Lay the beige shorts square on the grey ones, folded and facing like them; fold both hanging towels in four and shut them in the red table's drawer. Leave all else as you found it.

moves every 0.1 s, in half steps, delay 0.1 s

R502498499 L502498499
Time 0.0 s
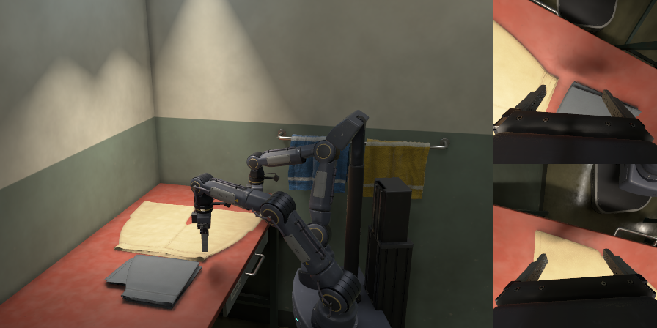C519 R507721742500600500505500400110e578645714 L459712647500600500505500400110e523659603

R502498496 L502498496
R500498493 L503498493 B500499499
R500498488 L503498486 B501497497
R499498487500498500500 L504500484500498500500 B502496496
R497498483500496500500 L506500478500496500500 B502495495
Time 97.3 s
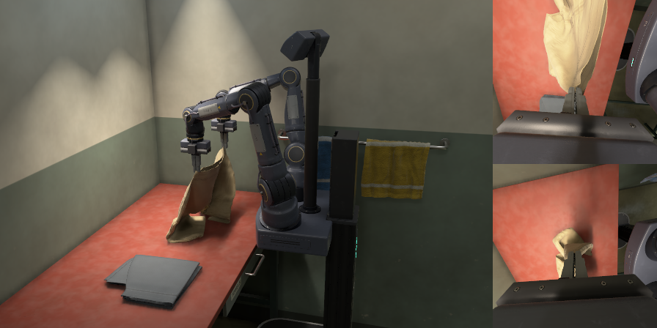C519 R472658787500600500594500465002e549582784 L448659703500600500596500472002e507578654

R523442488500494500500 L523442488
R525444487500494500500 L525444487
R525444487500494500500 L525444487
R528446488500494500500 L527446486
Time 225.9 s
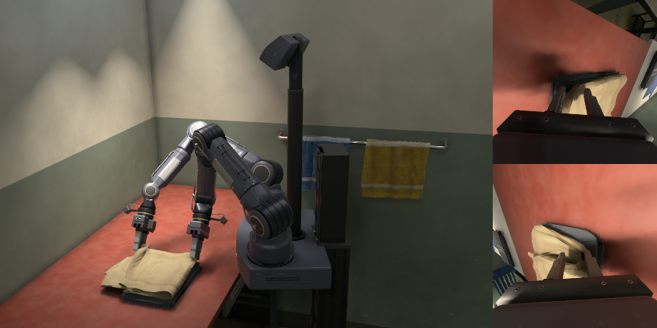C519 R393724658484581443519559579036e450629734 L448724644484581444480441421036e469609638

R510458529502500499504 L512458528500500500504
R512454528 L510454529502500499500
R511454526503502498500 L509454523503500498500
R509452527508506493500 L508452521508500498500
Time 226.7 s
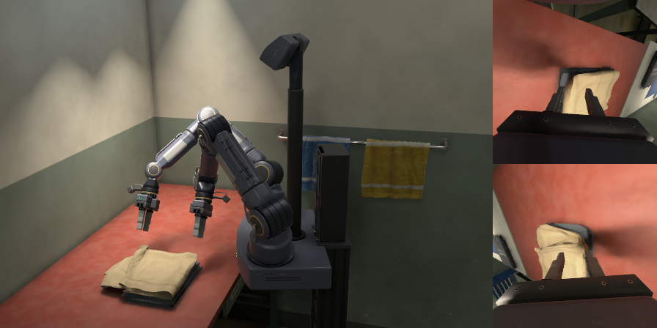C519 R396706670485586451528551581040e461613735 L451706654486586451478449417040e474598629

R505470513506506494500 L506470506508500498500
R503484505 L501486502
R503494501502500499500 L500496500
hold
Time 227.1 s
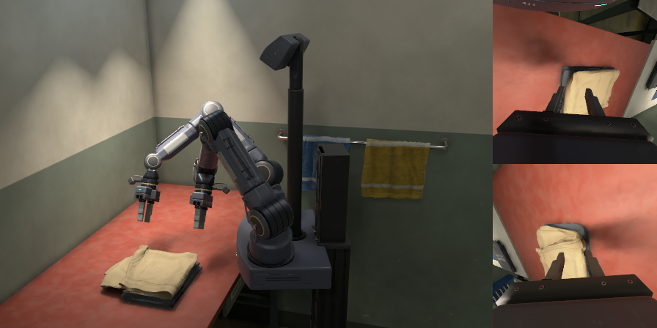C519 R397701673487588454532547582040e463610733 L452701655487588455478453415040e474596626

hold
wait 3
R502500496
hold
hold
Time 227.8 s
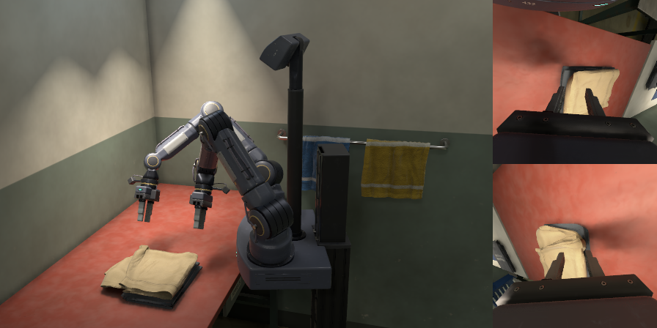C519 R397701673487588455532547582040e463610733 L452701655487588455478453415040e474596626

hold
R504492502501508497500 L500492496503500501500
R506484506500516496500 L497484490504498502500
R508476509501522495500 L495476487505496501500
R510472513502528492503 L492472484508494502503
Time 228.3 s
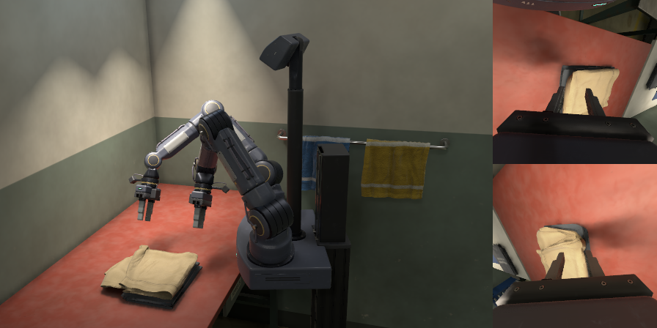C519 R397699674486589456540546579040e466606732 L451699654487589456479454414040e475594623

R510468513501532490500 L491470482508494502500
R510468513501532490500 L493470481507496503500
R510468513501532490500 L493468481507496503500
R512466512501532490500 L490468480509494504500
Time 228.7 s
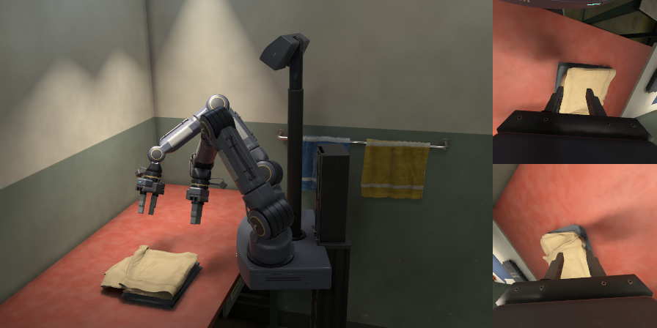C519 R399693677482590460560542568043e471600730 L449692651487591461483459411043e477590615

R515468510501532490500 L492470479509494504500
R515470510501532490500 L493470481509494504500
R513470511501532490500 L493468481508494502503
R512470509501532490503 L493470481507496503500
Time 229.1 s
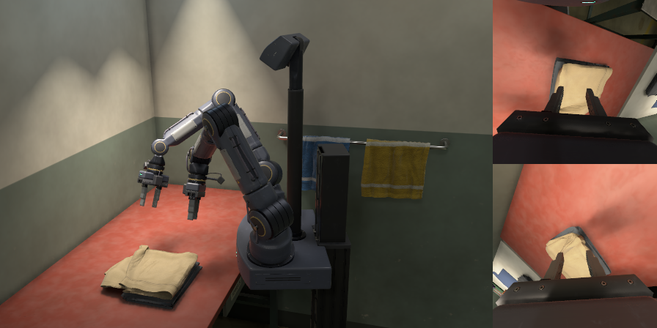C519 R402686680480592465577537552043e477594727 L447686647486593467488465407043e480586607

R515470505501532490500 L493470481507496503500
R516470507501532490504 L493470481508494502500
R516468507501532490500 L492470479509494504500
R515468505501532490500 L492470479509494504500
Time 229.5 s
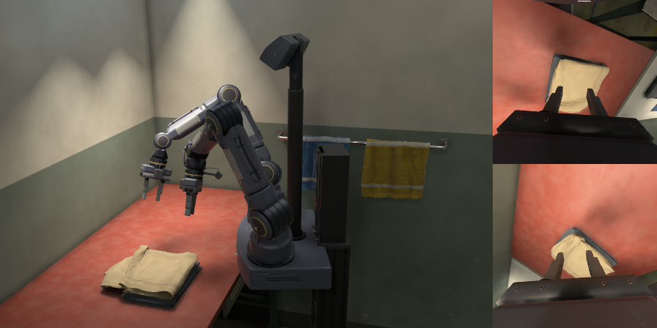C519 R404680681479593471590530531047e483590724 L445680643486595471492470405046e484583599

R516470504501532490500 L495470480507496503500
R517470506501532490500 L495470480507496503500
R517470506501532490500 L494470478508494502503
R518470503501532490500 L494470478509494504500
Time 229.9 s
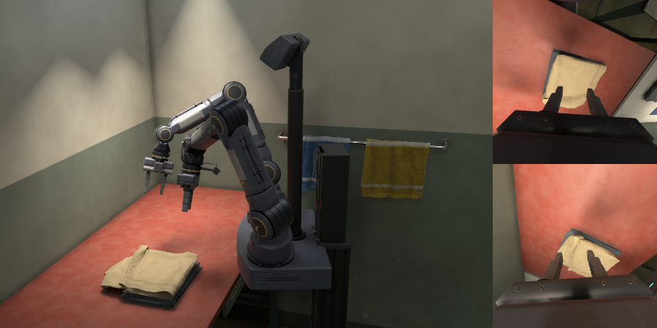C519 R407674683480595476597523509047e488587721 L443674639484596476496475403046e488581592

R517472501501532490503 L495470480509494504500
R517470501501530490500 L495472480507496503500
R517470501500532493500 L494470478507496503500
R519470500499532494500 L497470479507498503500
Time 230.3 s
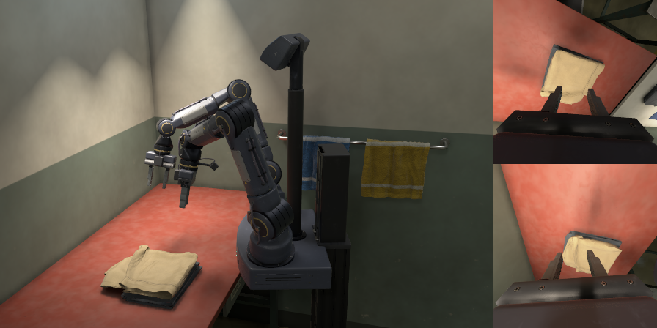C519 R411667684482597481598516486047e492584720 L442668635483597481500481402049e493580585

R521470499496532498500 L497470479505500504500
R518472499496532500500 L496472477504500507500
R517472497494532501500 L496472477504500507500
R518470494494534501500 L496470477505500504500
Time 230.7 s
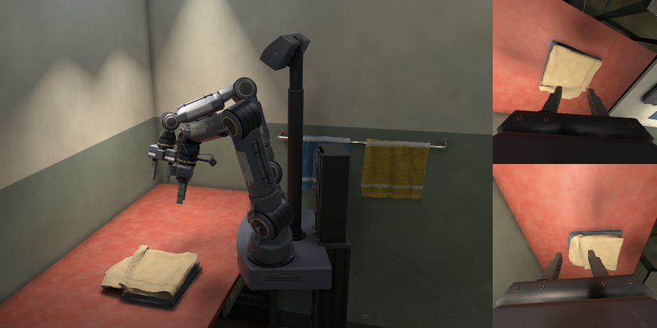C519 R414662684479596483592514463050e498582719 L440661630479597485501485401049e498579579

R520470495494534501500 L496470477505500504500
R520470495494532501500 L495470475503500505500
R519470493494534501500 L496472474503502505500
R521470492494534501500 L496472477503502505500
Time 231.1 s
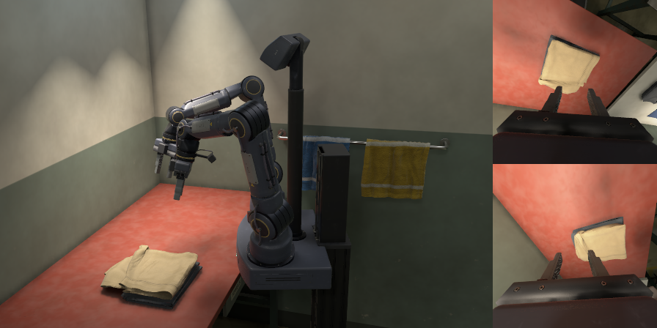C519 R418655683473595485579513440050e505581720 L439655625476596488501488401049e503579574

R521470492494532501500 L496470477504500507500
R522472489494532501500 L496470474504500507500
R522472489494534501500 L496470474505500504500
R523470488496534500500 L496472474505500504500
